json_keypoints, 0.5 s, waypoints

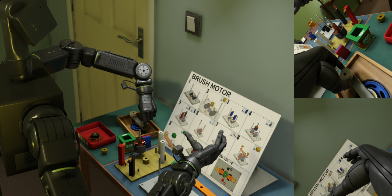R 505 -221 250, 43 89 16, 90 -43 1, 81, tips 13 -10 103, 18 89 104, 3 90 105, -11 90 102, -24 88 86. L 524 211 54, 0 1 -100, 25 97 1, 11, tips 14 -23 104, 13 -54 105, 6 -37 53, -8 -35 47, -18 -35 42. Base. Camera -99 -1059 884, 40 80 -45, 90 -45 0
{"right": {"points": [454.4, -327.9, 229.9, 460.0, -199.3, 249.2, 550.7, -242.8, 250.0], "thumb": [12.5, -10.4, 103.3], "index": [17.8, 89.0, 104.3], "middle": [3.3, 89.6, 105.3], "ring": [-10.6, 89.9, 102.2], "little": [-23.6, 87.9, 85.8]}, "left": {"points": [523.7, 210.1, 174.4, 527.9, 225.7, 54.5, 520.1, 196.0, 54.3], "thumb": [14.3, -22.6, 103.9], "index": [12.6, -54.5, 104.8], "middle": [5.7, -37.3, 52.9], "ring": [-8.3, -35.2, 47.2], "little": [-18.4, -35.4, 42.4]}, "base": [0.0, 0.0, 0.000]}

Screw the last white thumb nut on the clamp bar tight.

{"right": {"points": [454.5, -327.4, 230.1, 460.1, -198.9, 249.1, 550.9, -242.3, 249.9]}, "left": {"points": [523.3, 211.3, 176.0, 526.2, 221.0, 56.0, 520.4, 201.8, 56.0], "thumb": [13.5, -25.7, 102.9], "index": [13.6, -51.5, 103.8], "middle": [5.7, -37.4, 53.0], "ring": [-9.1, -35.9, 46.5], "little": [-18.2, -35.5, 42.3]}}
